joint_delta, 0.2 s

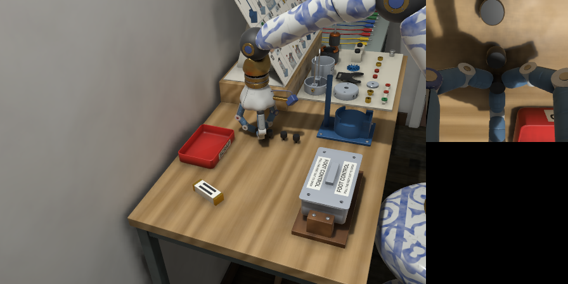R joints 13 30 5 90 -3 59 -67, 552 -83 12, 0 0 -100, 51 86 0, 12, tips 0 -14 132, 12 7 132, -12 7 132. Torso joints 415. Base. Camera 235 748 638, 39 -71 -59, -90 -42 -10

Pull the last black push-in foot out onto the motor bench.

R499499500501500499501488t500510492i485492488m515491487 B500500500
